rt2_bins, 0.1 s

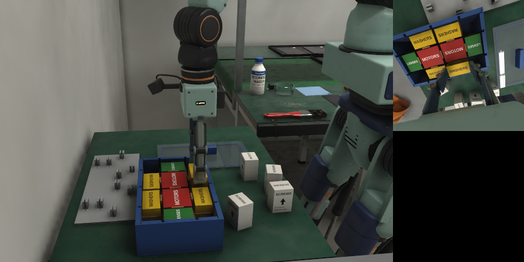R 453 138 851, 0 0 -100, 1 -100 0, 61. Camera 530 822 1217, -10 -92 -39, -99 11 0

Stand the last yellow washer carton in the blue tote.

0 128 128 125 128 128 128 159
